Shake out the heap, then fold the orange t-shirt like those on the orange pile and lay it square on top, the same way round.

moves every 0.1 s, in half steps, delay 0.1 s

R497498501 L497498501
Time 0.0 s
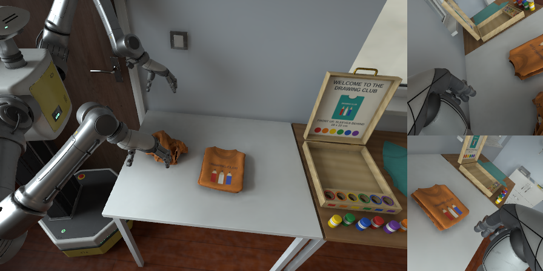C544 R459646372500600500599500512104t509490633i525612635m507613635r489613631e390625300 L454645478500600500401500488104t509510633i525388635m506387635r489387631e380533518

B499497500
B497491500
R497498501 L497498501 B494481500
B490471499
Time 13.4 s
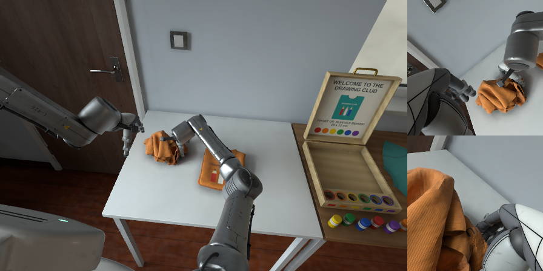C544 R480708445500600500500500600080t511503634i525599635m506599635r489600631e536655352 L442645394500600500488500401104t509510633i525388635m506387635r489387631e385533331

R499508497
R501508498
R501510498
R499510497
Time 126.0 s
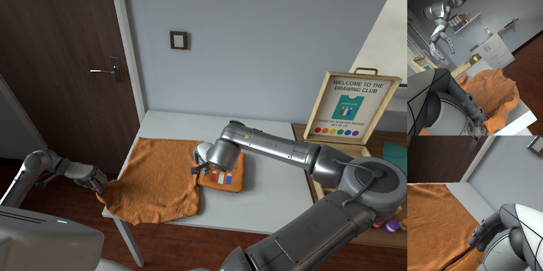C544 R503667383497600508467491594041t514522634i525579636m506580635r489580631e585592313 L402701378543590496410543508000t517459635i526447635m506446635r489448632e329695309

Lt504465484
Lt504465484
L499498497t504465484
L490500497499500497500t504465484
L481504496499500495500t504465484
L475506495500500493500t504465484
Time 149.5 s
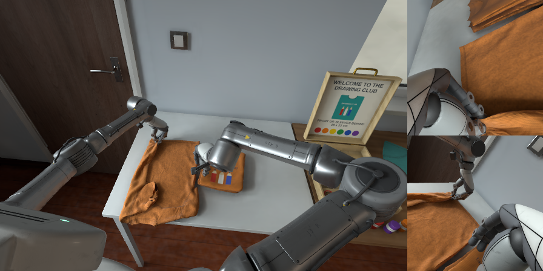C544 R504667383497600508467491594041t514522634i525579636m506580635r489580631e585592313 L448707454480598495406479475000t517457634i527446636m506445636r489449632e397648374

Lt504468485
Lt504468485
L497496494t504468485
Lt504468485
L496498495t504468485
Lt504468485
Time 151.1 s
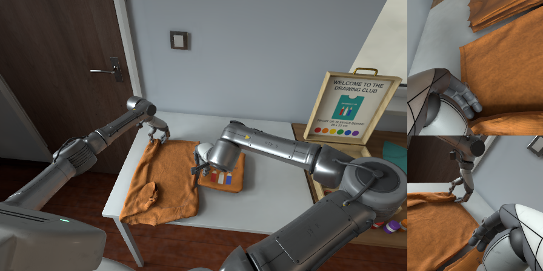C544 R504667383497600508467491594041t514522634i525579636m506580635r489580631e585592313 L448707454480598495406479475033t514474634i525424636m506425635r489425632e396649374

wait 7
L506494494499500497500
L515490495501498494500
L522482494502494489500
L523474493504492486500
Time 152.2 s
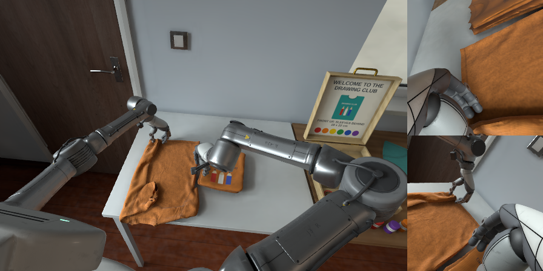C544 R504667383497600508467491594041t514522634i525579636m506580635r489580631e585592313 L450706454482598495405482474033t515474634i525425636m506425635r489425632e396649374

L519460488505490484500
L509446480506488482500
L499438474505486487500
L490438469503488490500
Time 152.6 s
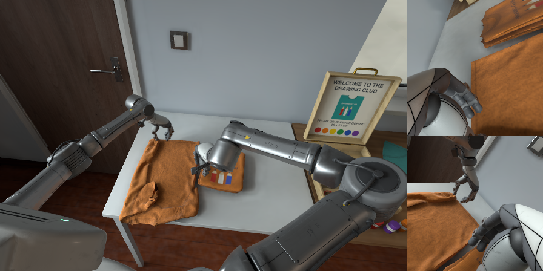C544 R504667383497600508467491594041t514522634i525579636m506580635r489580631e585592313 L454699452492600497406492467033t515474634i525425636m506425635r489425632e388653373

L483442467501490494500e449502496
L475446464500492496500
L467450462499492497500
L461454461499492497500
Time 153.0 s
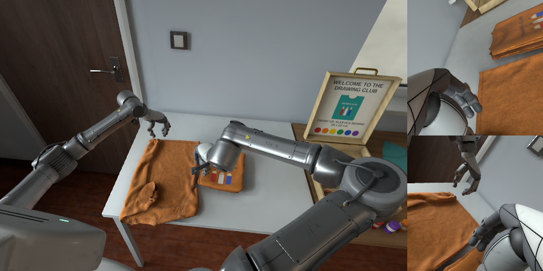C544 R504667383497600508467491594041t514522634i525579636m506580635r489580631e585592313 L451687446497600499408497460033t515474634i525425636m506425635r489425632e376655371

L454462459499492497500m500501500
L449466461499494497500
L446472461498494499500
L446474461498494499500
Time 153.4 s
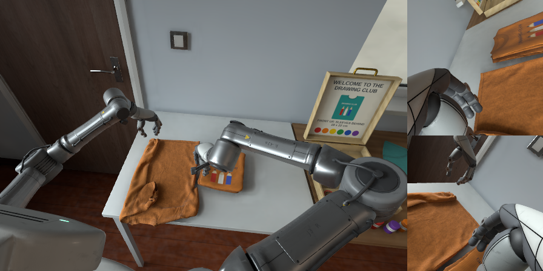C544 R504667383497600508467491594041t514522634i525579636m506580635r489580631e585592313 L443679438499600500411499455032t515474634i525425636m506425635r489425632e364657368

L451480464498496499500
L455484469498496499500
L465488477500496500500
L474492485
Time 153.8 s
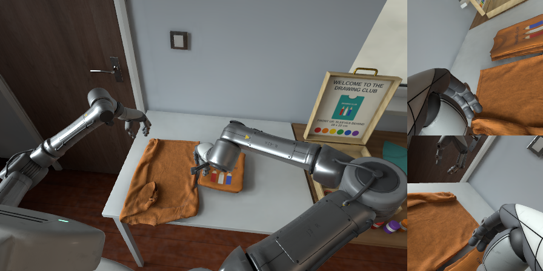C544 R504667383497600508467491594041t514522634i525579636m506580635r489580631e585592313 L432674431500600500413500451032t515474634i525425636m506425635r489425632e352658363

L486496492
hold
hold
hold
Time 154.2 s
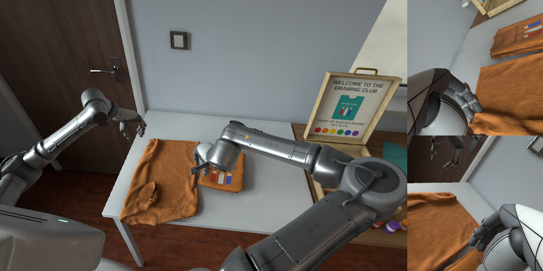C544 R504667383497600508467491594041t514522634i525579636m506580635r489580631e585592313 L430674430500600500413500450032t515474634i525425636m506425635r489425632e350658362

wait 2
L501498498
L500498500
L500498500
hold
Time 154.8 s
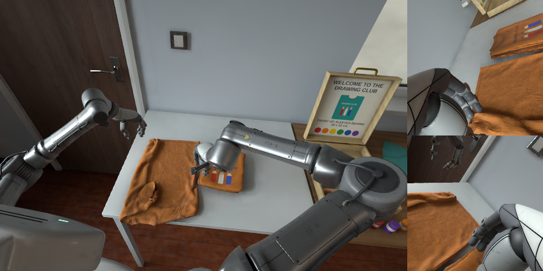C544 R504667383497600508467491594041t514522634i525579636m506580635r489580631e585592313 L430674430500600500413500450032t515474634i525425636m506425635r489425632e350658363

hold
hold
Re491490507
Re485468505
Re477450507
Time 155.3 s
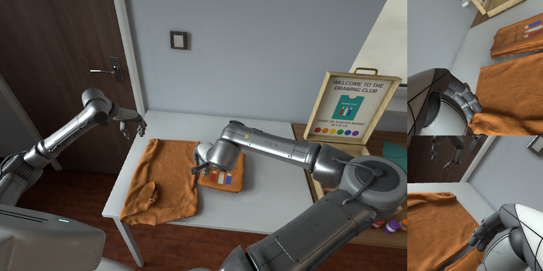C544 R504667383497600508467491594041t514522634i525579636m506580635r489580631e584589313 L430674430500600500413500450032t515474634i525425636m506425635r489425632e350658363

Re472444509
Re469444510
Re464442509 L499500497
Re462442510
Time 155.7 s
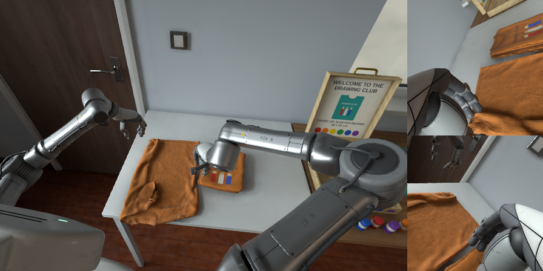C544 R503667383496600509467491594041t514522634i525579636m506580635r489580631e578577314 L430674430500600500413500450032t515474634i525425636m506425635r489425632e350658363

Re459442511
Rt500499500i500501500m500501500r500501500e458448512
R499500497500496500500t499496500i500505500m500504500r500505500
R500506493500492500500t499494500i500506500m500506500r500506500
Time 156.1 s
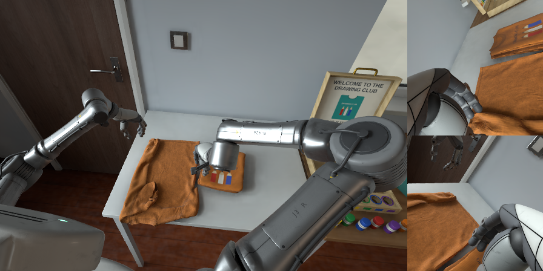C544 R503667383497600509466491594042t514522634i525580636m506580635r489580631e573569315 L430674430500600500413500450032t515474634i525425636m506425635r489425632e350658363

R501512491502486501500
R500514488502482501500e498500503
R499516486502478501500
R497518485502476501500
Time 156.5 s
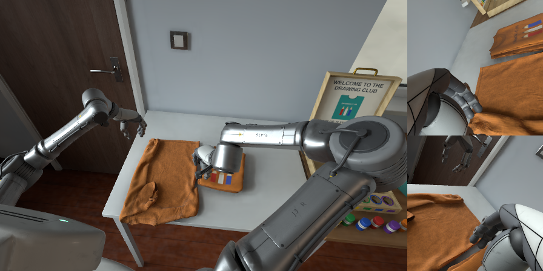C544 R504669382495599509457490589053t513516634i525585636m506586635r489586631e572568314 L430674430500600500413500450032t515474634i525425636m506425635r489425632e350658363

R497520485502474501500
R499520486501474503500
R499520486501474503500
R499520486502474501500
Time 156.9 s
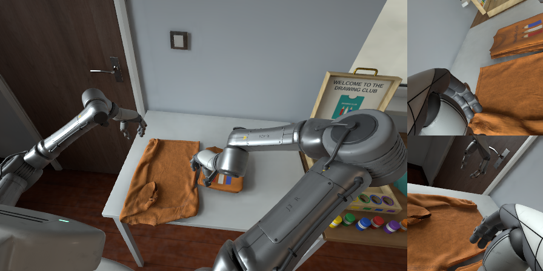C544 R503673379492599509441488580053t513516634i525585636m506586635r489586631e570566316 L430674430500600500413500450032t515474634i525425636m506425635r489425632e350658363

R497520485502474501500e454480531
R497520485502474501500e473496526
R498520483501474503500e481504524
R500520484502474501500e484508523
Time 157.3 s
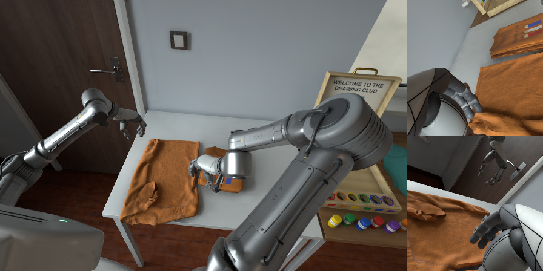C544 R503678376489599508427486567053t513516634i525585636m506586635r489586631e562561320 L430674430500600500413500450032t515474634i525425636m506425635r489425632e350658363

R500520484502474501500e489512523
R499520486502474501500e490514524
R499520486502474501500e490516524
R499520486502474501500e490516524
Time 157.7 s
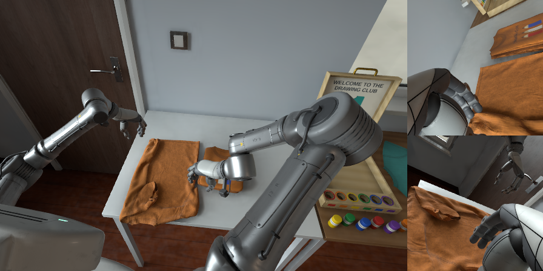C544 R503683373486599507415485550053t513516634i525585636m506586635r489586631e560564325 L430674430500600500413500450032t515474634i525425636m506425635r489425632e350658363

R499518486501474503500e489516523
R498518487501474503500e488516525
R498518487502478501500
R499514490502480501500
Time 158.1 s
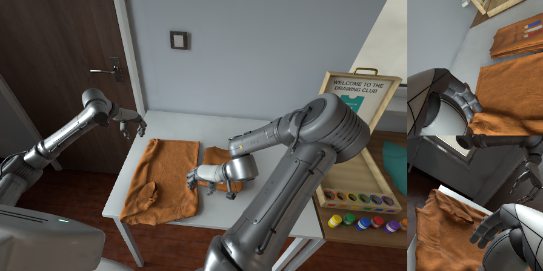C544 R503687371484599505407483533053t513516634i525585636m506586635r489586631e559567329 L430674430500600500413500450032t515474634i525425636m506425635r489425632e350658363

R499510490500484500500
R500508493500490500500
hold
hold
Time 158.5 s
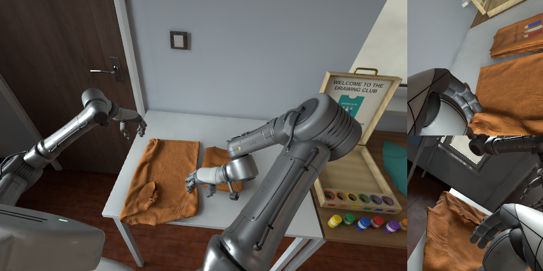C544 R502689369483598504405483526053t513516634i525585636m506586635r489586631e558569331 L430674430500600500413500450032t515474634i525425636m506425635r489425632e350658363

hold
R499498497
Rt501504500i500497500m500498500r500498500
R498504496499500497500t501507500i500494500m500495500r500495500
R497512494499500495500m500495500
R495524492497500489500t501505500i500494500m500495500r500495500
